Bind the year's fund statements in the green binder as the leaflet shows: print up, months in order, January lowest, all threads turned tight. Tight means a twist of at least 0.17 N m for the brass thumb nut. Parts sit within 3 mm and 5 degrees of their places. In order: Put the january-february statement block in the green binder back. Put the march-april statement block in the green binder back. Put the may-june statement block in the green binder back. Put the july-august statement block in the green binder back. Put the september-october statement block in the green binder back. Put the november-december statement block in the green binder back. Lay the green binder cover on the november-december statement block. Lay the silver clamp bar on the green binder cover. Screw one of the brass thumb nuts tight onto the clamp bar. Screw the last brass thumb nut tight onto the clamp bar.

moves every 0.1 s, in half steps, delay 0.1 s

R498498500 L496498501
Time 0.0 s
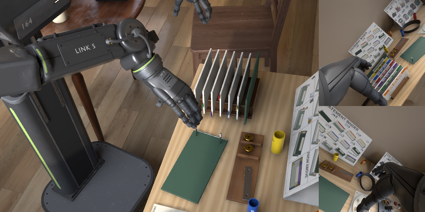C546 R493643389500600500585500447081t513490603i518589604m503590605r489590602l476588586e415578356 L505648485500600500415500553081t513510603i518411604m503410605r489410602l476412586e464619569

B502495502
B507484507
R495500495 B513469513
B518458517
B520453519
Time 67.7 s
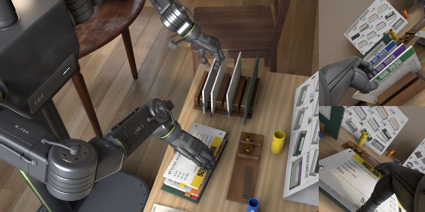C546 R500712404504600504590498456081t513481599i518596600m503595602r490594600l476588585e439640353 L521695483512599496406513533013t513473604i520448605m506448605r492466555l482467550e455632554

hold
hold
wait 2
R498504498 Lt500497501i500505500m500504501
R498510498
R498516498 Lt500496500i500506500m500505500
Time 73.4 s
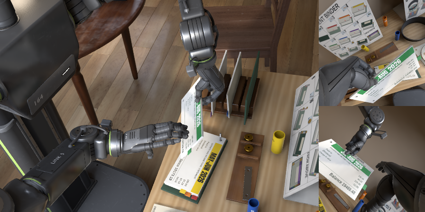C546 R485671387573568503568427501081t513472591i517607592m503607594r490608590l475602574e408629322 L506667414449586501414449504000t512467604i519455605m505455605r492464547l482465543e494599492

L477512382502486530500e493518368
R498498502 L481508414501490522500e491518402
L488504451
hold
hold
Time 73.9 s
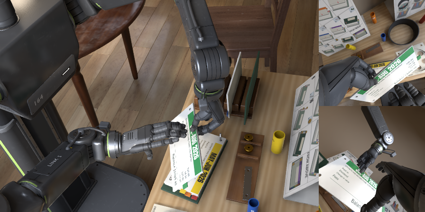C546 R485670386574567503567426502081t513472591i517607592m503607594r490608590l475602574e407629322 L502669395435576498424435497000t512467604i519455605m505455605r492464547l482465543e493601467

hold
hold
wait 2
L501500504
hold
hold
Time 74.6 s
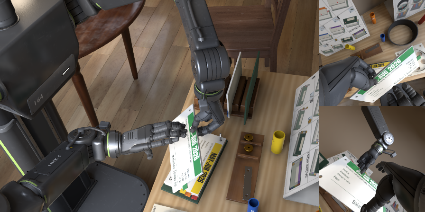C546 R485670386574567503567426502081t513472591i517607592m503607594r490608590l475602574e407629322 L502669394435576498424435497000t512467604i519455605m505455605r492464547l482465543e493601467

hold
hold
L498498502
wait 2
R512510502
R525522505 L498498502
R537532505
R541538505502498500500
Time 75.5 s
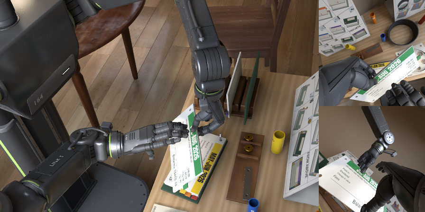C546 R487672387574567503567426502081t513472591i517607592m503607594r490608590l475602574e408630322 L502669395435576498424435497000t512467604i519455605m505455605r491464547l482465543e493601467

R541538505502498498500
R537534503
R525524505e522512513
hold
hold
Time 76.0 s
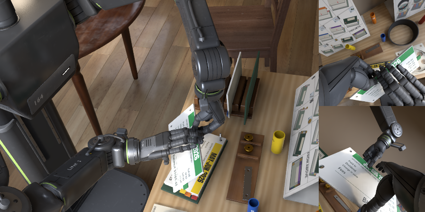C546 R495679387575566504566425502081t513472591i517607592m503607594r490608590l475602574e413635326 L502670395435576498424435497000t512467604i519455605m505455605r492464547l482465543e493601467

hold
R498498500
hold
Rt500504504i500496504m500495504r500494504l501495505
Rt500509507i500490508m500489508r500489508
Rt500510507i500490507m500492505r500490507l501495505
